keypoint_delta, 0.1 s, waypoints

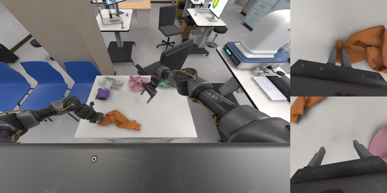R -2 703 433, -45 85 -28, -53 0 85, 88. L -349 738 251, 5 99 9, 100 -5 -3, 14. Base. Camera 1553, 0 85 53, 100 0 0

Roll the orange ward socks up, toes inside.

R500501500 L506502500488501500512499500 B501500499
